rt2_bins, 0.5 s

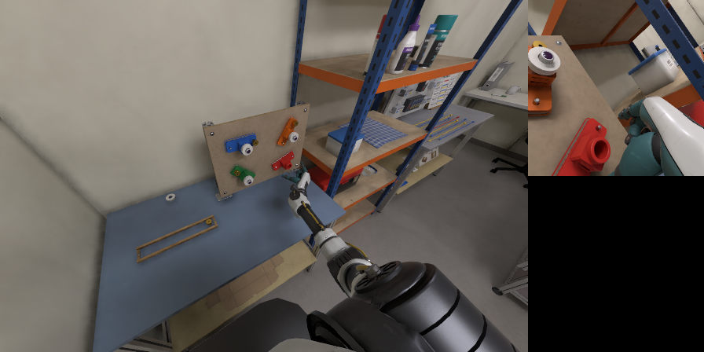R 584 -515 966, 99 -6 -11, -2 -94 35, 70, tips 15 -11 123, 15 104 124, 6 44 77, -10 40 66, -21 39 60. Base. Head -30 42. Camera 65 -47 1544, 64 -37 -67, -50 -87 0

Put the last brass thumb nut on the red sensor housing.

0 116 132 129 120 133 137 124 128 140 129 128 116 129 129 128 127 128 128 128 128 128 128 128 128 128 128 128
